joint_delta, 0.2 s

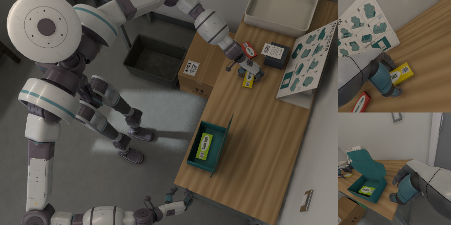R joints 28 65 -37 102 105 -34 9, 600 -284 947, -11 72 -69, 99 15 0, 32, tips 21 32 153, 29 84 155, 6 84 154. L joints 55 62 -72 84 43 -37 46, 705 491 802, 0 1 -100, -100 -10 0, 72, tips 21 -12 153, 30 -104 155, 6 -104 154. Torso joints 562. Base. Camera 783 -402 2535, -23 28 -93, 91 39 -11

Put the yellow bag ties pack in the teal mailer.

R500500500500500500500501t500500500i500500500 L496497500495496505502501t500500500i500500500m500500500 B500500500
